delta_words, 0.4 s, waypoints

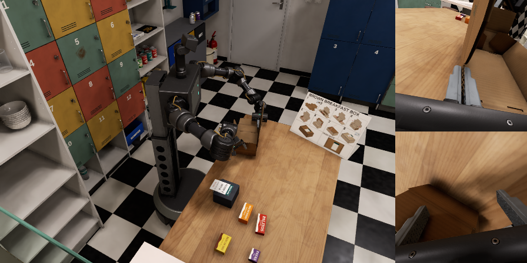R 205 1219 1244, 39 89 24, -84 45 -30, 108. L 393 1249 1527, -19 17 -97, -98 -1 19, 3. Base. Camera 1305, -2 64 77, 100 3 0

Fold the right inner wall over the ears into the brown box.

R left 3 up 2 away 61 tipaway 1 cw 28 tipleft 5 L down 2 tipaway 0 close 2 B500500500
